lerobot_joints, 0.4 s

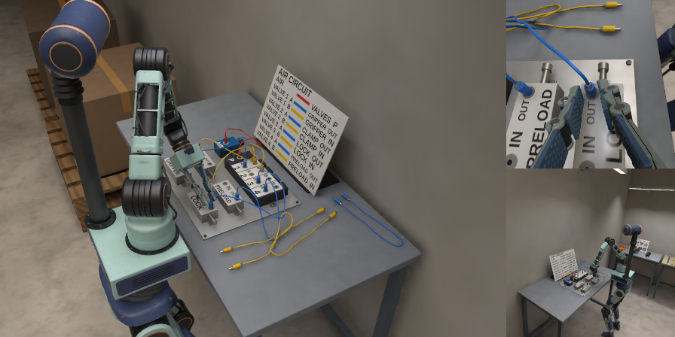R joints -60 40 1 116 -31 66 159, 278 182 74, 14 -70 -70, -97 -25 6, 23. Torso joints 413. Base. Camera -199 -984 1161, 39 69 -61, 88 -48 1
{"j1.pos": -60.2, "j2.pos": 39.9, "j3.pos": 1.0, "j4.pos": 115.7, "j5.pos": -30.8, "j6.pos": 66.0, "j7.pos": 158.9, "grip.pos": 17, "t1.pos": 413.4, "forward.pos": 0.0, "left.pos": 0.0, "turn_left.pos": 0.0}

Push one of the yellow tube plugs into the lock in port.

{"j1.pos": -63.3, "j2.pos": 35.9, "j3.pos": 1.8, "j4.pos": 112.2, "j5.pos": -29.0, "j6.pos": 72.4, "j7.pos": 159.6, "grip.pos": 17, "t1.pos": 413.3, "forward.pos": 0.0, "left.pos": -0.1, "turn_left.pos": 0.0}
